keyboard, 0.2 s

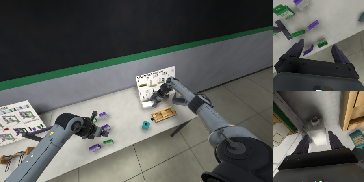R 151 812 511, -43 90 -9, 20 0 -98, 66. L -243 681 197, 7 98 18, 96 -2 -28, 94. Base. Camera 878, 0 78 63, 100 0 0

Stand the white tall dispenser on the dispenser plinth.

R> a10 f19 s2
